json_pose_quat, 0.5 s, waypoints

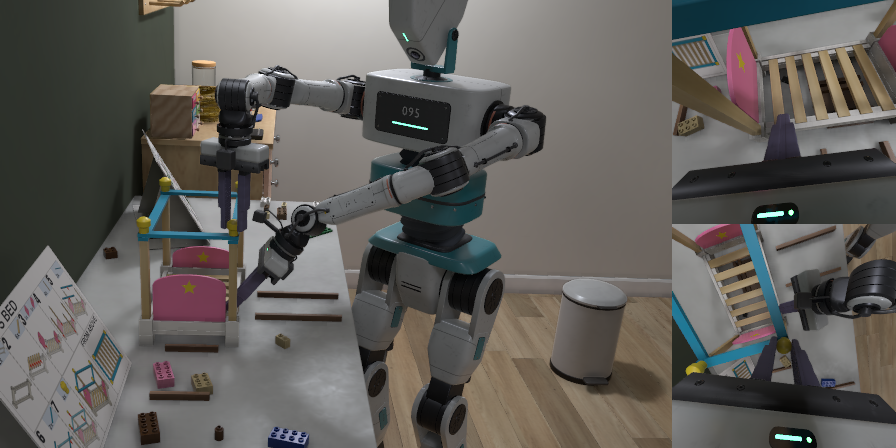R 619 -102 275, 0 0 -100, -29 96 0, 26. L 585 -141 67, 42 -46 -78, -74 -67 0, 0. Base. Camera 1603 900 772, -75 -57 -33, -62 78 6
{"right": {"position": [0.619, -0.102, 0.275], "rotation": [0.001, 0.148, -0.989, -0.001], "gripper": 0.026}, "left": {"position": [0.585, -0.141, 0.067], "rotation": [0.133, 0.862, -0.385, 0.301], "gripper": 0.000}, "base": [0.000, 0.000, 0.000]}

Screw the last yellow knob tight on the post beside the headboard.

{"right": {"position": [0.618, -0.102, 0.275], "rotation": [0.000, -0.305, -0.952, -0.001], "gripper": 0.000}, "left": {"position": [0.584, -0.141, 0.064], "rotation": [0.133, 0.863, -0.385, 0.299]}}
